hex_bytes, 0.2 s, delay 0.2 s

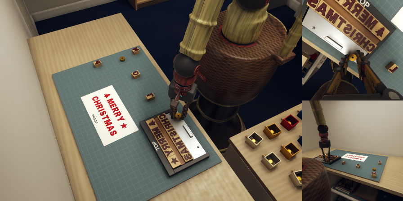R 112 835 556, 0 100 0, -92 0 39, 24. Base. Camera 887, 0 80 60, 100 0 0

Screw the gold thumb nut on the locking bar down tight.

800800800800800800BD6800800800
